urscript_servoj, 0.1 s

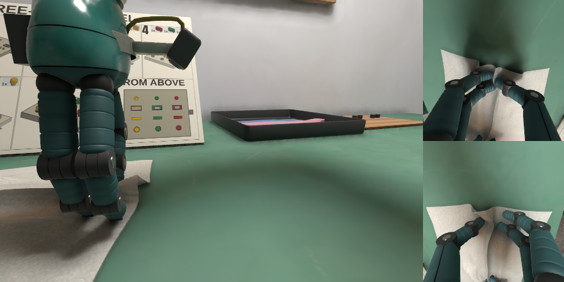R joints 134 40 -89 119 -79 74 107, 355 27 18, -1 1 -100, -100 3 1, 25, tips 0 -24 146, 12 24 147, -12 12 147. L joints 101 85 -63 137 -84 87 75, 376 218 15, 0 0 -100, 100 -2 0, 0, tips 0 10 142, 12 -9 144, -12 -2 144. Torso joints 331. Base. Head -14 14. Camera 178 -23 102, 94 -24 -25, -25 -97 0
servoj([2.3428, 0.6902, -1.5568, 2.0740, -1.3752, 1.2956, 1.8743]) # right
rq_move(204) # right
set_thumb([0.000, -0.024, 0.146]) # right
set_index([0.012, 0.024, 0.147]) # right
set_middle([-0.012, 0.012, 0.147]) # right
servoj([1.7668, 1.4907, -1.1024, 2.3953, -1.4630, 1.5211, 1.3142]) # left
rq_move(255) # left
set_thumb([0.000, 0.010, 0.142]) # left
set_index([0.012, -0.009, 0.144]) # left
set_middle([-0.012, -0.002, 0.144]) # left
set_torso([0.331])
set_base([0.000, 0.000, 0.0000])
set_head([-0.2481, 0.2506])

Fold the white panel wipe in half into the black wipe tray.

servoj([2.3404, 0.6872, -1.5619, 2.0718, -1.3841, 1.2937, 1.8782]) # right
rq_move(255) # right
set_thumb([0.000, 0.009, 0.129]) # right
set_index([0.012, -0.002, 0.137]) # right
set_middle([-0.012, -0.013, 0.134]) # right
servoj([1.7633, 1.4902, -1.1045, 2.3953, -1.4698, 1.5189, 1.3145]) # left
rq_move(254) # left
set_thumb([0.000, -0.017, 0.125]) # left
set_index([0.012, 0.012, 0.133]) # left
set_middle([-0.012, 0.022, 0.130]) # left
set_base([0.000, 0.000, 0.0002])
